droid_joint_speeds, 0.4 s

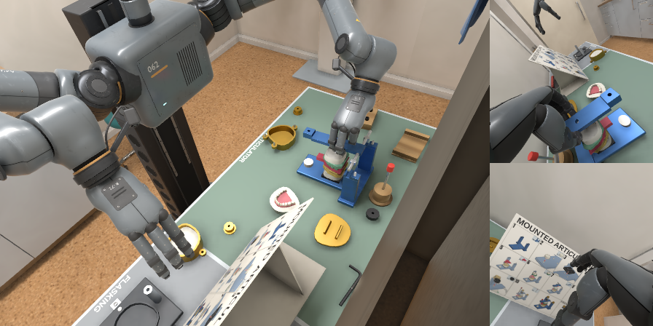R joints 44 131 -39 114 -67 53 -159, 469 -379 309, -1 0 -100, 98 -17 -1, 96, tips 17 -13 122, 29 106 123, 6 107 125, -18 107 121. L joints 90 66 -87 98 132 -51 -51, 575 98 150, 0 -3 -100, -5 100 -3, 27, tips 17 -25 123, 25 -68 124, 6 -69 124, -14 -43 57. Torso joints 662. Base. Camera 789 -471 766, -47 47 -75, 80 59 -14

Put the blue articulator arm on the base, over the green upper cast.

[0.00, 0.00, 0.00, 0.00, 0.00, 0.00, 0.00, 0.00, 0.000, 0.000, 0.000, 0.000, 0.000, 0.000, 0.000, 0.000, 0.000, 0.000, 0.000, 0.000, -0.03, -0.05, 0.02, -0.08, 0.04, -0.06, -0.02, 0.87, 0.000, 0.000, 0.000, 0.000, 0.000, 0.000, 0.000, 0.000, 0.000, 0.000, 0.000, 0.000, 0.000, 0.000, 0.000, 0.000]
